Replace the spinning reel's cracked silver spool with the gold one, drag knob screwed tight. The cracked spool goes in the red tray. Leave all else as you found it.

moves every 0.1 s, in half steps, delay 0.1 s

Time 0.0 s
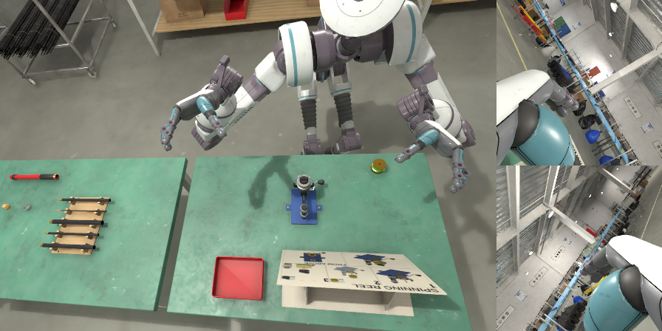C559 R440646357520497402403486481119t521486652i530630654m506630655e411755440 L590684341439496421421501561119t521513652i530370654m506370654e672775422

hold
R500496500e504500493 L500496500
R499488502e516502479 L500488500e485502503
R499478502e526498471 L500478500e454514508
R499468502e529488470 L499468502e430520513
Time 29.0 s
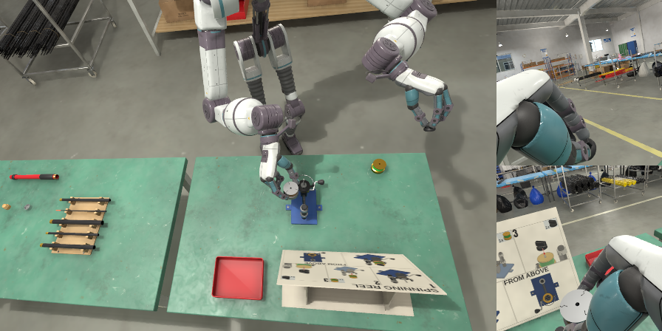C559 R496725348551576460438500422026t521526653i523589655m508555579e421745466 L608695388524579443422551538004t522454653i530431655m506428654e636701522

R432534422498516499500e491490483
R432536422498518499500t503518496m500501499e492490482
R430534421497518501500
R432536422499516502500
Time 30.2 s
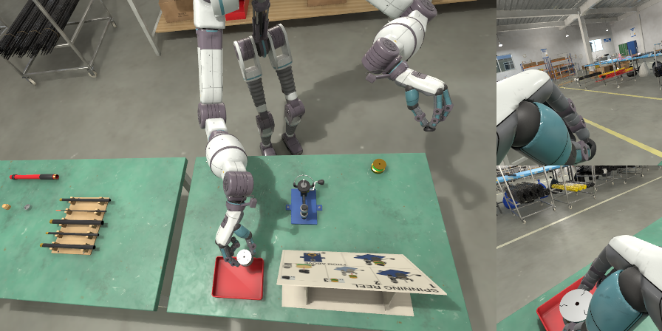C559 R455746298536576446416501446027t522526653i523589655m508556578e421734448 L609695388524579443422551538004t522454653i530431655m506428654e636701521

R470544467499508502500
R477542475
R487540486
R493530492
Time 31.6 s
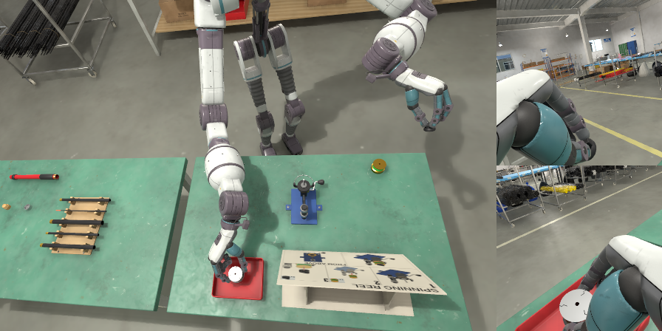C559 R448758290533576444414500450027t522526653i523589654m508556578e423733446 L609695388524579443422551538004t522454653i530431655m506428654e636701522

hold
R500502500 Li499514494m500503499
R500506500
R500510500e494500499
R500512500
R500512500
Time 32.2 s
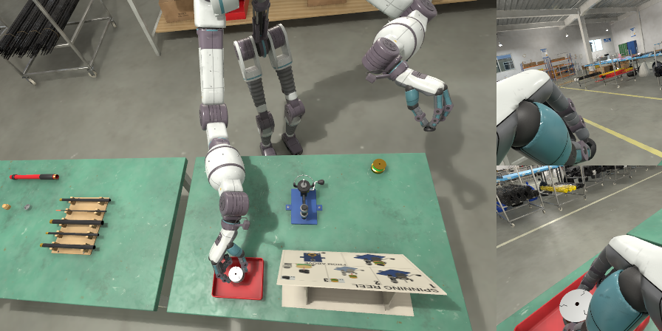C559 R448760290533576444414500450027t522526653i523589654m508556578e423733446 L609695388524579443422551538004t522454653i530431655m506428654e636701521

R500510500
R500512500
R500512500
R500512500
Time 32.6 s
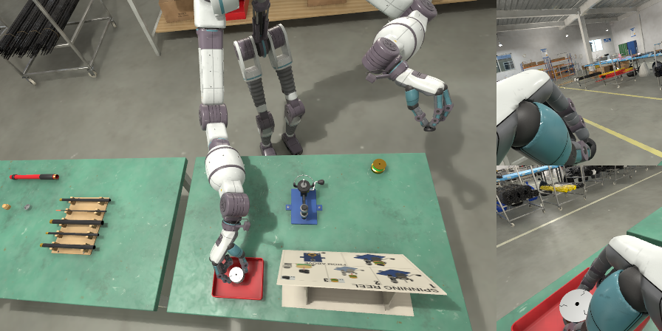C559 R449762290533576444414500450027t522526653i523589654m508556578e423733446 L609695388524579443422551538004t522454653i530431655m506428654e636701521

R500512500
R499512502
R499512502
R500512500
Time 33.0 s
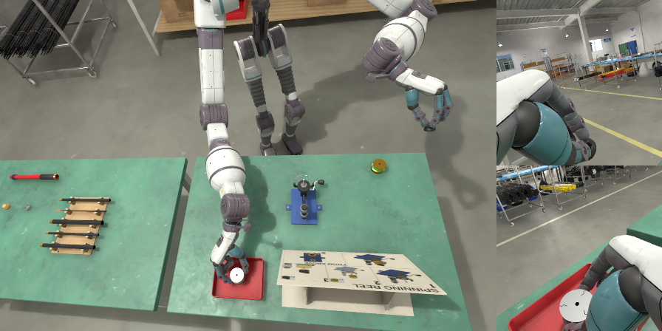C559 R448765290533576444414500450027t522526653i523589654m508556578e423734446 L609695388524579443422551538004t522454653i530431655m506428654e636701521

R500512500
R500510500
R500512500
R500512500
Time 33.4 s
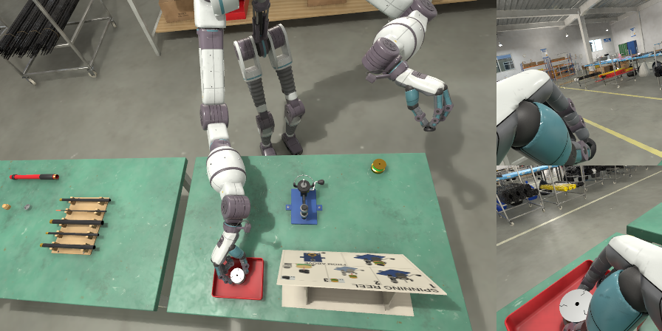C559 R448767290533576444414500450027t522526653i523589654m508556578e424734446 L609695388524579443422551538004t522454653i530431655m506428654e636701521

R500512500
R500510500
R500500500t500518496
hold
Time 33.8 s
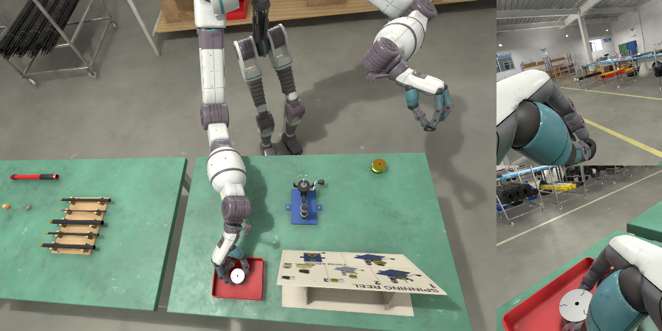C559 R448769290533576444414500450027t523526653i523589654m508556578e424734447 L609695388524579443422551538004t522454653i530431655m506428654e636701521

hold
hold
hold
hold
Rt500516497i502484497
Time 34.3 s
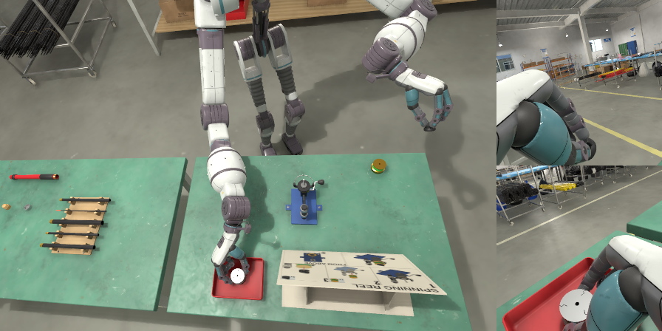C559 R448768290533576444414500450027t522526653i523589654m508556578e424734447 L609695388524579443422551538004t522454653i530431655m506428654e636701521

R503500499t500507499i501493499
Rt500499500i500501500
hold
Rt500499500
Ri500500499
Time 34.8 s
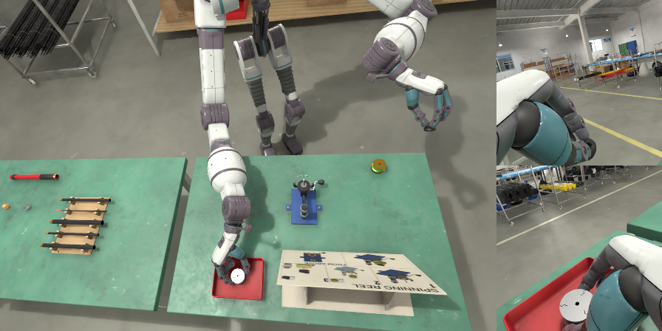C559 R449768290533576444414500450030t522524653i523591655m508556578e424734446 L609695388524579443422551538004t522454653i530431655m506428654e636701521

Rt500498500i500501500
Rt500494500i499506500m500499502
Rt500493500i499508500m500499507 Lt503483494
Ri499505500m500500507
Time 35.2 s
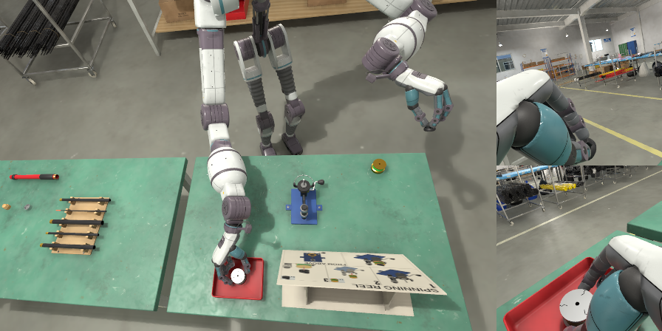C559 R449768290533576444414500450037t522519653i522597654m508555581e424734446 L609695388524579443422551538004t522454653i530431655m506428654e636701521

Rt500498500m500500507
Rm500500507
Rm500499506
R498488503
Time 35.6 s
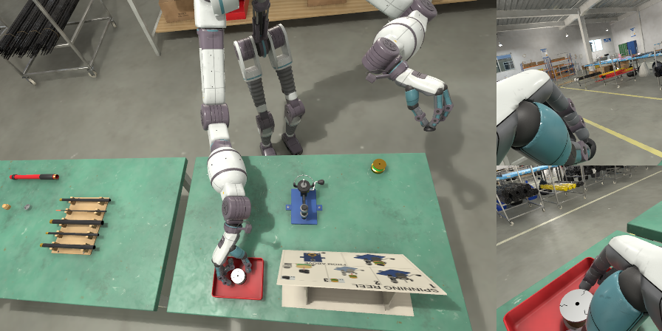C559 R449768290533576444414500450040t522517653i521599654m508555591e424734446 L609695388524579443422551538004t521454653i530431655m506427654e636701521

R496470507
R497448514m500500501
R501434519
R525432528500494500500
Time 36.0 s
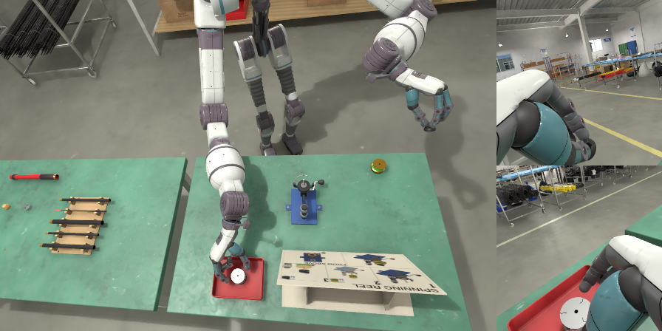C559 R448759293533576444414500450040t522517653i521599654m508554593e423735448 L609695388524579443422551538004t521454653i530431655m506427654e636701521

R557440537500488500500e495508513
R581452544502484501500e501510514
R590458544502484501500e509510512
R594460545503482499500e516512512
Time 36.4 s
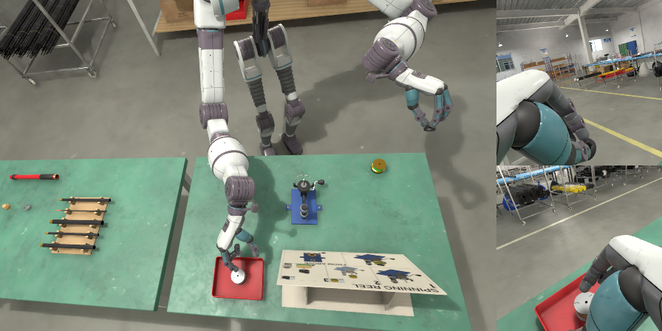C559 R462748302537576447419499442040t522517653i521599654m508554593e423737451 L609695388524579443422551538004t521454653i530431655m506427654e636701521

R596460546501482498500e517510510
R595462547500482500500e518508508
R593462546500484500500e519506506
R592466548503482499500
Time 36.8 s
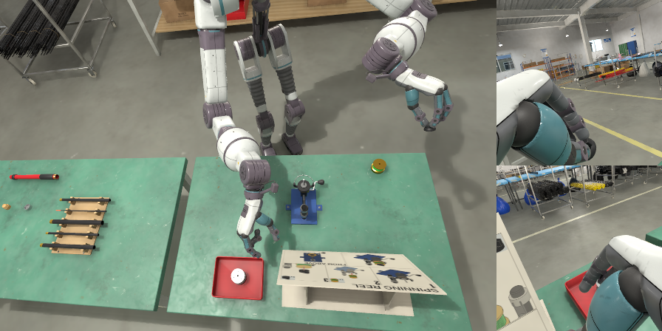C559 R482739312543576452426499433040t522517653i521599654m508554593e427739453 L609695388524579443422551538004t521454653i530431655m506427654e636701521

R594468549503482499500
R594474554500482500500
R595478556500482500500e524510511
R593486560503484499500e522508510
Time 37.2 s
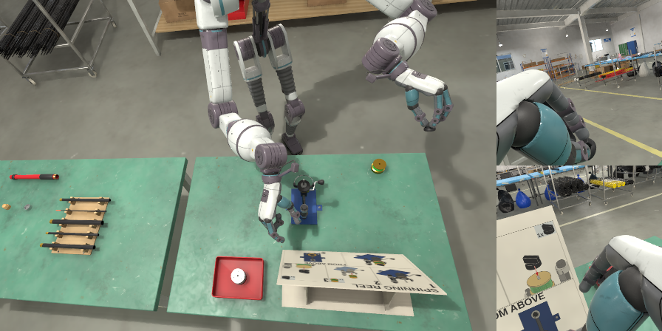C559 R502734324549576458435499424040t522517653i521599654m508554593e433741455 L609695388524579443422551538004t521454653i530431655m506427654e636701521

R590488560501484498500
R588496564500482500500
R587502566502482501500e523512520
R587506566500484500500e498502503
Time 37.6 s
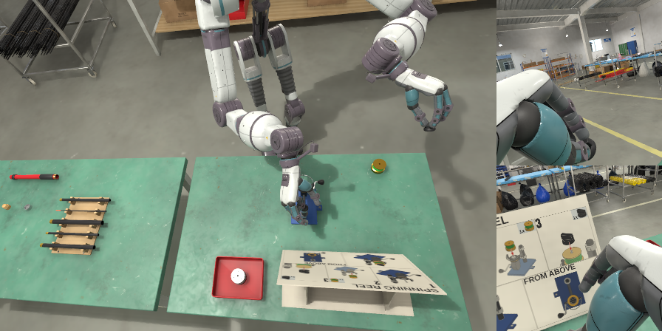C559 R520732338553577464444499417040t522517653i521599654m508554593e438743459 L609695388524579443422551538004t521454653i530431655m506427654e636701521

R586512567501484498500e489500499
R582520570503484499500e500506509
R581520572503484499500e516512521
R580522573500484500500e501504507
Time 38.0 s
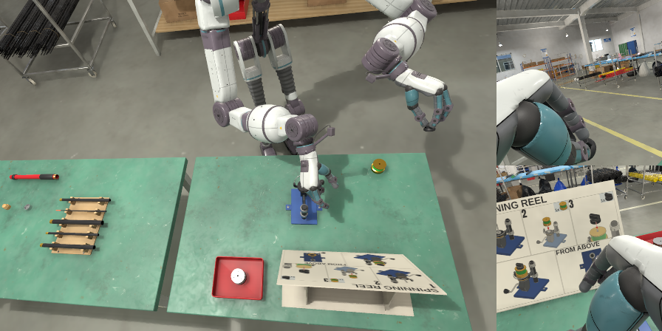C559 R538735353557577470454500411040t522517653i521599654m508554593e438744461 L608695388524579443422551538004t521454653i530431655m506427654e636701521

R577530574500484500500e492500502
R574532572503484499500e503504511
R575532575503484499500e511506513
R575532575501486498500e500498496
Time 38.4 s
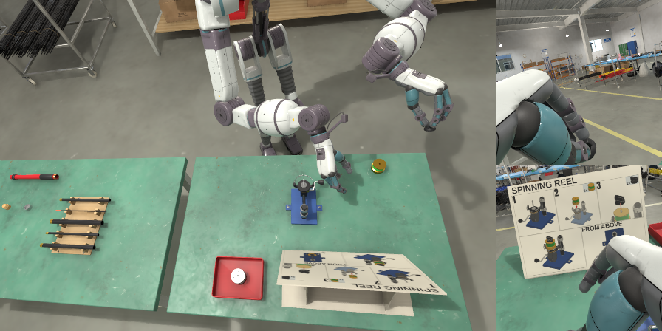C559 R554741369559577477464500407040t522517653i521599654m508554593e439745463 L608695388524579443422551538004t521454653i530431655m506427654e636701521

R574532572500486500500e504500498
R571530568500486500500e512500500
R568530566503486499500e507494488
R559528559503486499500e505492487
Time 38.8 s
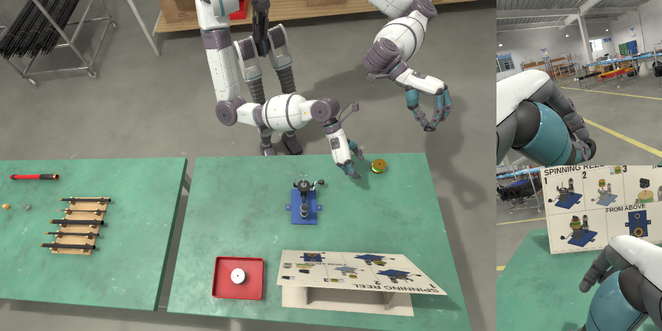C559 R569747384561577482473500404040t522517653i521599654m508554593e441745462 L609695388524579443422551538004t521454653i530431655m506427654e636701521

R552528550502486501500e510500499
R545528542500488500500e517506510
R538528531e519508515
R526530519e515506513
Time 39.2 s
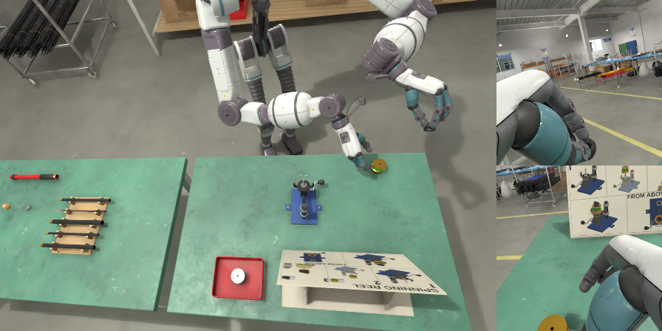C559 R579753394562577487480499402040t522517653i521599654m508554593e444745463 L609695388524579443422551538004t521454653i530431655m506427654e636701521

R517528510
R508520502
R501510498
hold
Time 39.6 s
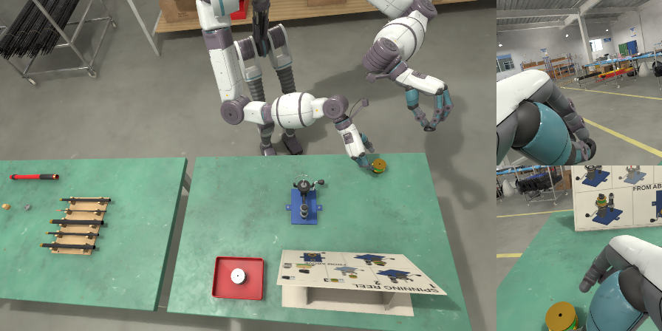C559 R581757395562577487480500402040t522517653i521599654m508554593e445746465 L609695388524579443422551538004t521454653i530431655m506427654e636701521

hold
hold
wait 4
R513514498
R528530495
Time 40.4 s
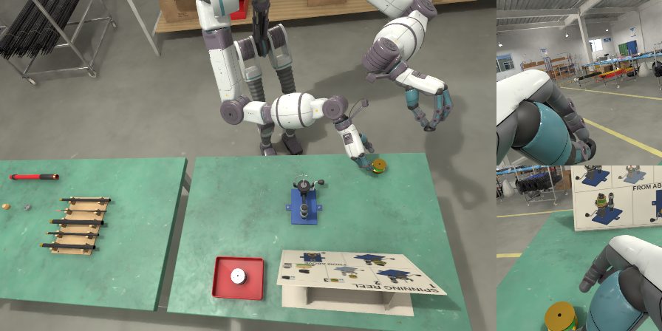C559 R582758395562577487480500402040t522517653i521599654m508554593e446746465 L608695388524579443422551538004t521454653i530431655m506427654e636701521

R535538495
R535536495 Lt505483494i500514495
R526530494e522498498
R518524497e515496497
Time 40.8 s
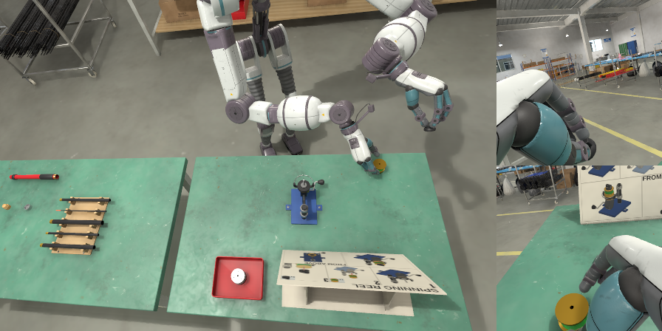C559 R589766394562577487480500402040t522517653i521599654m508554593e452746466 L609695388524579443422551538004t522453653i531431655m506427654e636701521

R510512499
hold
hold
R498500499
hold
